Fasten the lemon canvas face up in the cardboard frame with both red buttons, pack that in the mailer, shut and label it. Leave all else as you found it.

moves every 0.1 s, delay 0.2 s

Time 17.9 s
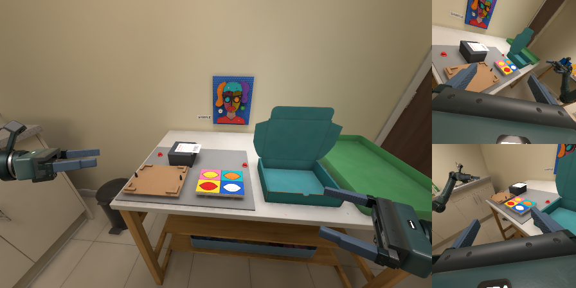C531 R557570301420518557558502582110e589611217 L418561337583522551556472422110e383590247 E496531

hold
E503509
E508531
E514553
E517562
E513548
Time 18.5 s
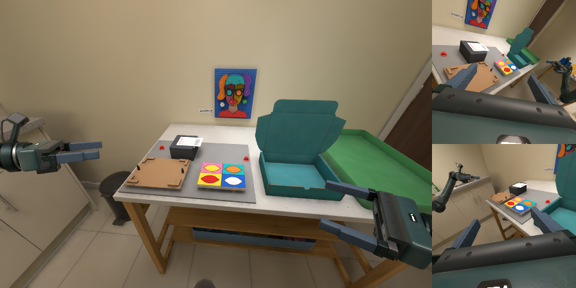C534 R558569301421518558559502580110e589610216 L420560339584522550554472421110e384589249 E497534

hold
hold
hold
hold
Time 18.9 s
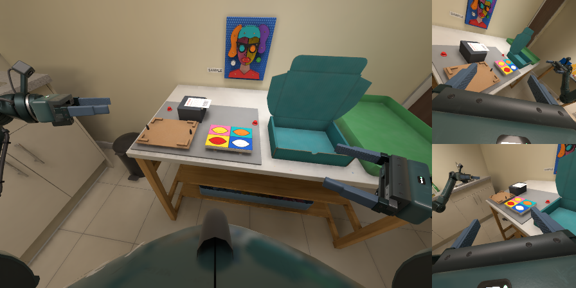C545 R562564300424518562564502577110e588606213 L426556345587522545550472418110e385584258 E500545

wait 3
R500496500e500496500 L500496500e500496500
R500488500e500488500 L500488500e500488500
R500481500e500481500 L500481500e500481500
R500478500e501478500 L500478500e500478500
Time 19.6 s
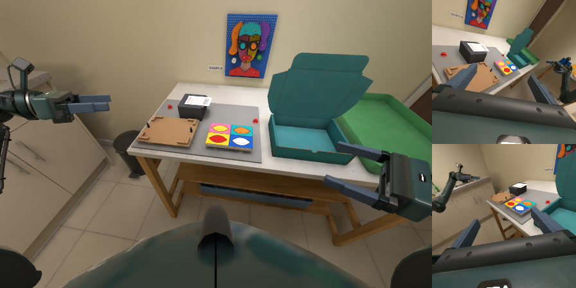C546 R562564300424518562564502577110e588606213 L426555345587522545550472418110e385585258 E500546

R500478500e500478500 L500478500e500478500
R500483500e498481499 L500483500e500481499
R500491500e498490499 L500491500e501490499
R500498500 L500498500
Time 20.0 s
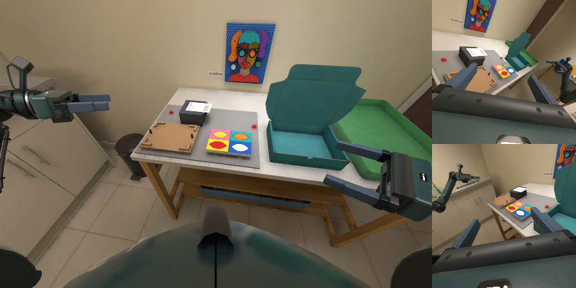C546 R562564300424518562564502577110e589606214 L426555345587522545550472418110e385585258 E500546

hold
hold
hold
R502501502497501502460 L502508501499500504460
R504504505494502505500 L504518503499499508460
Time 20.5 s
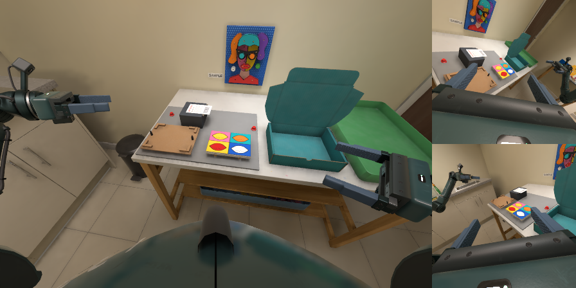C546 R562564300424518562564502577110e588606213 L426556345587522545550472418110e385584258 E500546

R508507508489504510500 L507533506498498514460
R511509511485506513500 L509544507497498519460
R513511513483507515500 L510552508496497523460
R513512514482507516500 L510554509496497524460
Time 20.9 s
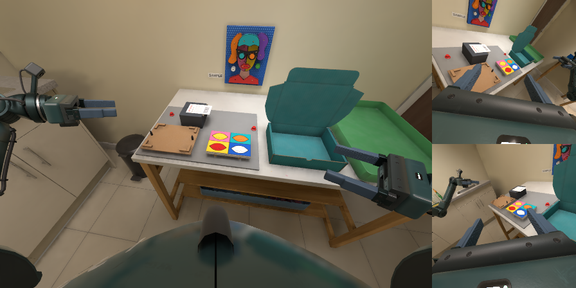C546 R564566301425518563566514574090e588605213 L428563347583532546554477419089e384584257 E500546

R514512514481507516500 L509551508496497523464e501499505
R514512514481507516500 L508545507497497520500
R514512514482507516500 L506531505498498514500
R514512514482508516500 L503518503499499509500
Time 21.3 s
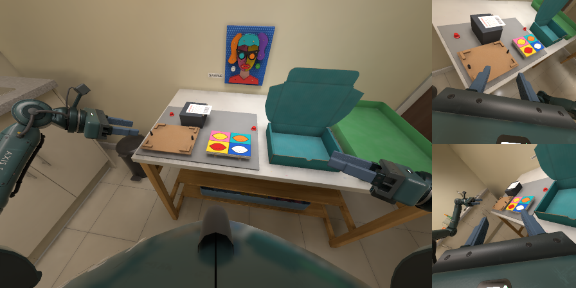C546 R570571307427518566565547559070e591604213 L432586350565561546562492422053e383582257 E500546

R514513514481508516500 L501508502
R514513514481508516500
R514512514481507516500 L500500500
R514512514481507517500
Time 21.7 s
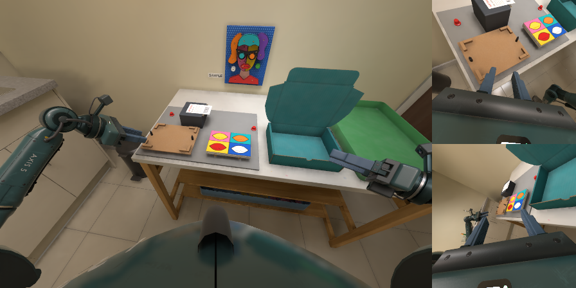C546 R576576313430519569555575535070e594603214 L434595351555570546564500423035e384582259 E500546

R514512514481507517500
R513513513481508516500
R514513513481508516500
R514513513482507516500
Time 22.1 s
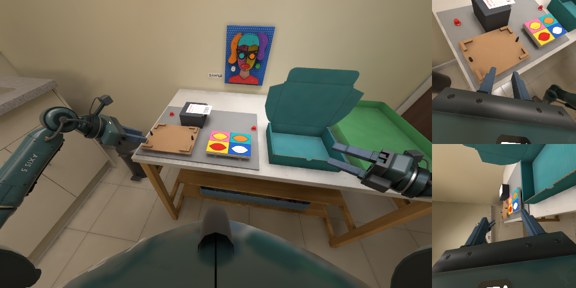C546 R582581319433521571536593506070e598601216 L434595351555570546564500423035e384583259 E500546

R513512513483507515500
R512511512484507514500
R509508509487505510500
R506505505491503507500
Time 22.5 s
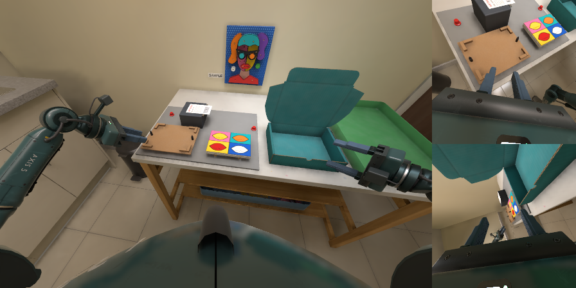C546 R588586325435525572513597478070e602599219 L434595351555570546564500423035e384583259 E500546

R503502503
R501501501499501501500
hold
hold
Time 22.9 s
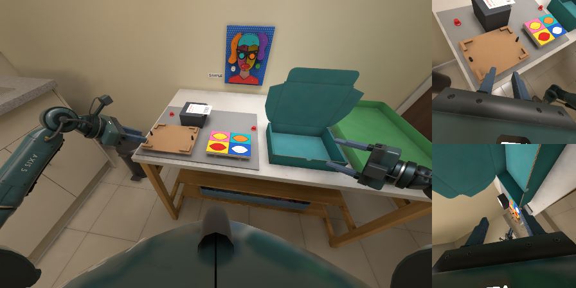C546 R591589328436527571500593464070e605597221 L434595351555570546564500423035e384583259 E500546

hold
B500502500
B501504499
B502508498
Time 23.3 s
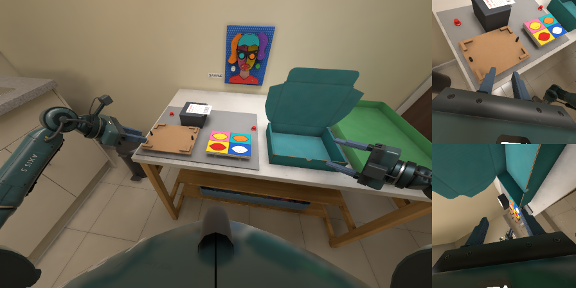C546 R591589328436527572500593464070e605597221 L434595351555570546564500423035e384583259 E500546

B503511497
B504515497
B504518497
B505520496
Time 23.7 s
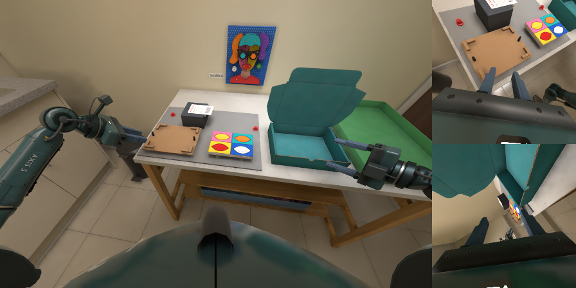C546 R591589328436527572500593464070e606597221 L434595351555570546564500423035e385583258 E500546

B506523495
B506525494
B507528494
B507530494
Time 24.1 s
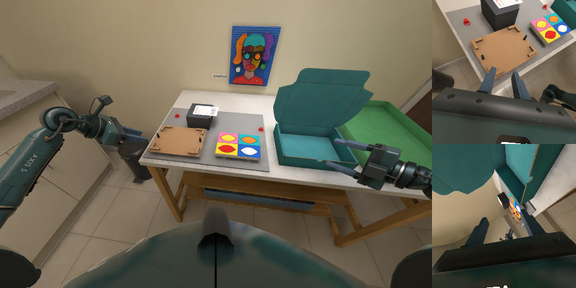C546 R591589328436527572500593464070e606597221 L434595351555570546564500423035e385583258 E500546

B508532493
B508534492
B509536492
B509538492
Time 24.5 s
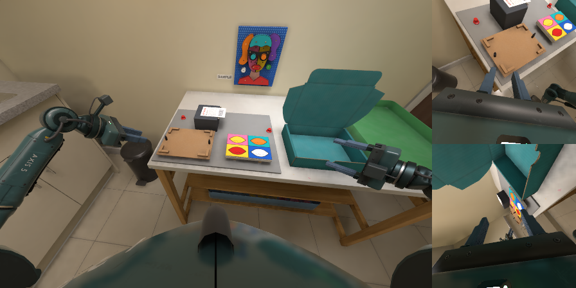C546 R591589328436527572500593464070e607597221 L434595351555570546564500423035e386583258 E500546

B510539492
B510539492
B510539492
B510539491
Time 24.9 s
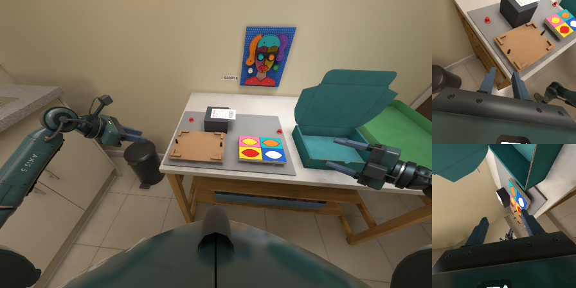C546 R591589328436527572500593464070e607597221 L434595351555570546564500423035e386583258 E500546

B510540491
B510540492
B509539492
B509538492
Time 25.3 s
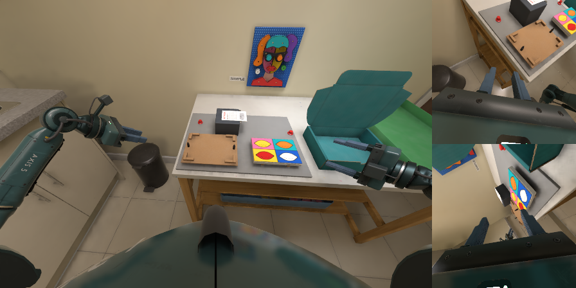C546 R591589328436527572500593464070e607597221 L434595351555570546564500423035e386583258 E500546

B509537492
B509535492
B509534492
B508532493
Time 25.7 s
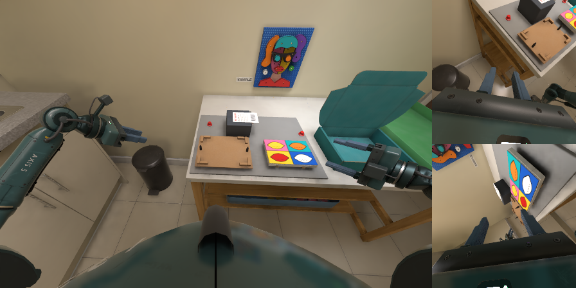C546 R591589328436527572500593464070e607597221 L434595351555570546564500423035e386583258 E500546

B507530494
B507528494
B506526495
B505523495
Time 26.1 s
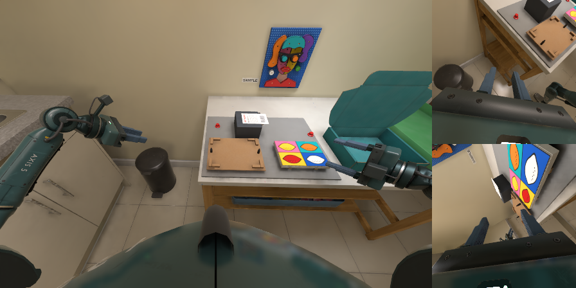C546 R591589328436527572500593464070e606597221 L434595351555570546564500423035e386583258 E500546

B505520496
B504517496
B504514497
B503511498
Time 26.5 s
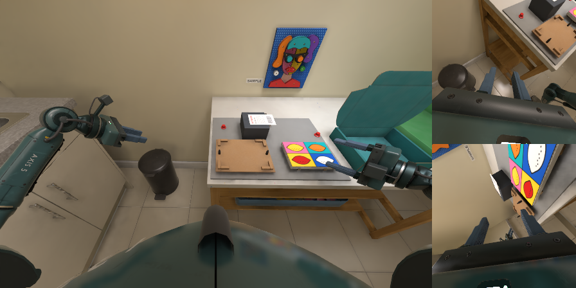C546 R591589328436527572500593464070e606597221 L434595351555570546564500423035e385583259 E500546

B502507499
B501504499
hold
hold
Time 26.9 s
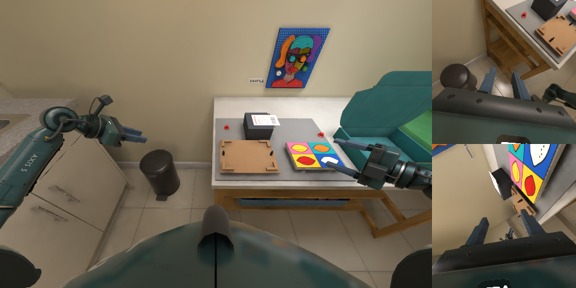C546 R591589328436528572500593464070e605597221 L434595351555570546564500423035e384583259 E500546

hold
R501509499501500500500
R501520499503500500500
R502531499505500500500
R503537500506500500500
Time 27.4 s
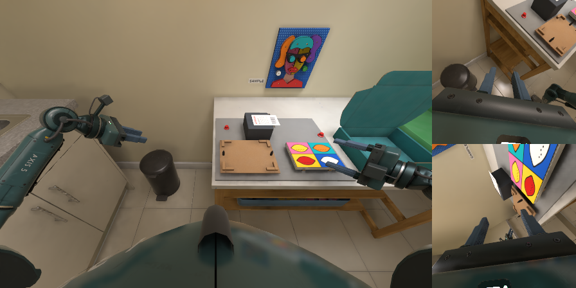C546 R591590328436527572500594465070e604598221 L434595351555570546564500423035e384583259 E500546

R502536503504500500500
R501529508502500500500
R500519512
R500510514
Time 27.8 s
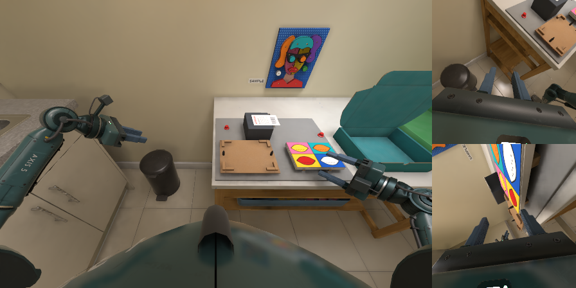C546 R592604328436522574499596472070e597603220 L434595351555570546564500423035e384583259 E500546

R500505515
R500502514500500499460
R500500510500500500460
R500499505500500500460
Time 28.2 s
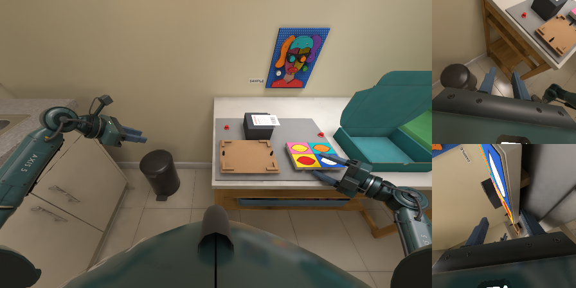C546 R593610333436521574499596472070e597604226 L434595351555570546564500423035e384583259 E500546

R500499501500500500460
R500498499500500500463
R500497499
R500497498e497501499
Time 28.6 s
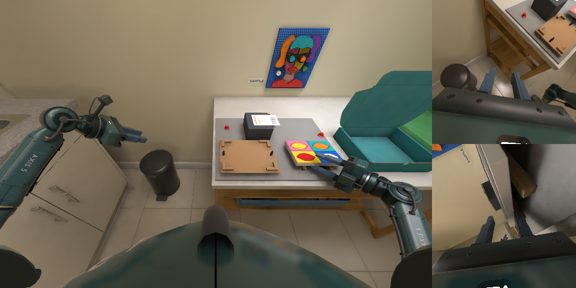C546 R593610336436521574500596472038e597604228 L434595351555570546564500423035e384583259 E500546

R500497498
R500498498
R501498499
R501498499
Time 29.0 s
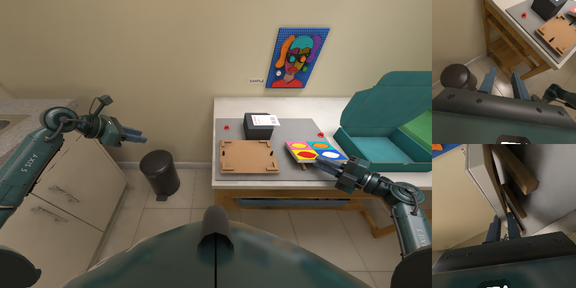C546 R593609335436521574499596472014e597604228 L434595351555570546564500423035e384583259 E500546

R500499499500500500496
hold
hold
hold
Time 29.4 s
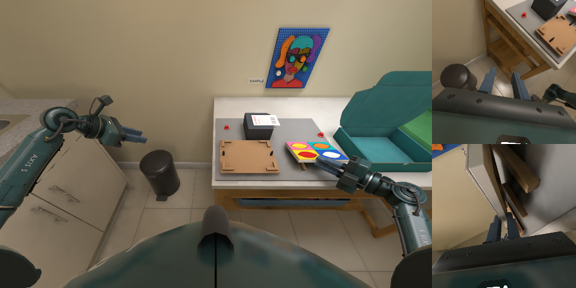C546 R593608335436521574499596472013e597604227 L434595351555570546564500423035e384583259 E500546

R500499500
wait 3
R498496500
R494492500
R486488500
R478487500
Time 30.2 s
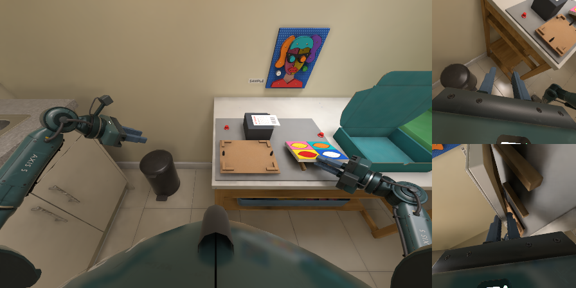C546 R592607335436521574499596472013e597604227 L434595351555570546564500423035e384583259 E500546

R468489500501500500500
R459492500
R454495500
R451497500e483509496
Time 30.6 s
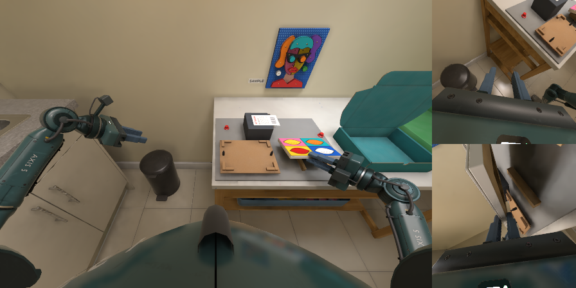C546 R581603335436521574500596472013e596604225 L434595351555570546564500423035e384583259 E500546

R450498501
R449497501
R450497500
R451497500501500500500
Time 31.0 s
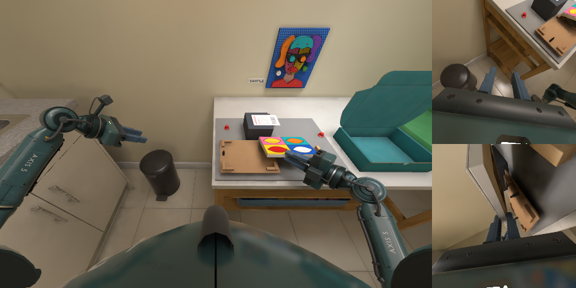C546 R560602336436521574499596472013e589607223 L434595351555570546564500423035e384583259 E500546

R454498500
R457499500
R463500500
R470501500
